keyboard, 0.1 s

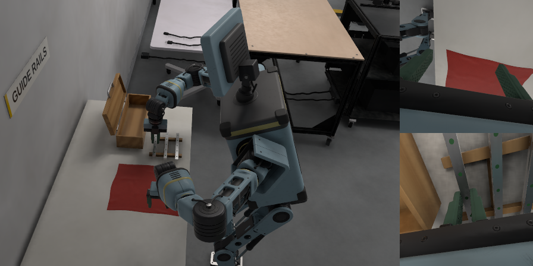R -113 1291 1487, 1 100 -1, 100 -1 2, 15. L -33 1202 1004, 2 99 12, -100 1 4, 110. Base. Camera 1331, 5 63 77, 100 -8 0

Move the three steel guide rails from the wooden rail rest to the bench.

R> d14 r1 x14
